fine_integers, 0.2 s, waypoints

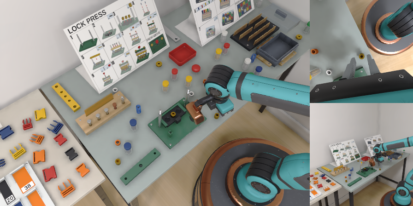R 340 -61 57, -12 -17 -98, -82 58 0, 33. Camera 304 525 949, 26 -47 -84, -88 -48 0
34043,-6082,5689,13608,-26223,1477,3344

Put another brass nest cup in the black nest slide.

34077,-6089,5490,13598,-26223,1509,3344
